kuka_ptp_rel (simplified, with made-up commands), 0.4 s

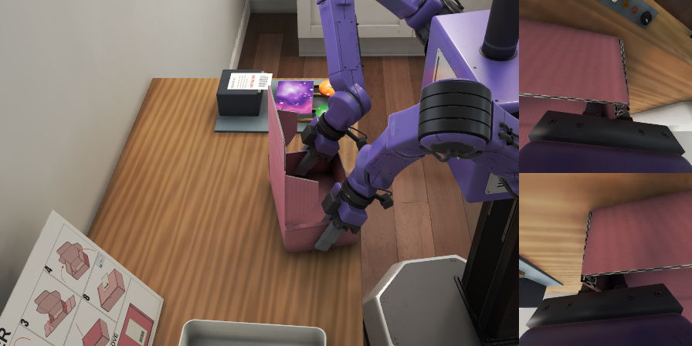R joints 132 17 43 133 -97 -64 134, 426 -87 28, 53 -5 -85, -2 100 -7, 16. L joints 140 19 33 140 -102 -57 138, 415 147 28, 53 9 -85, -7 100 7, 15. Torso joints 657. Base. Camera 554 938 980, -2 -73 -68, -99 9 -7

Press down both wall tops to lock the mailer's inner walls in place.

R: PTP_REL {A1 -1.07, A2 -0.51, A3 -0.59, A4 -0.89, A5 -1.05, A6 0.44, A7 0.31}
R: GRIP(10.2)
L: PTP_REL {A1 -1.25, A2 -0.76, A3 -0.33, A4 -0.90, A5 -0.85, A6 -0.04, A7 0.65}
L: GRIP(10.4)
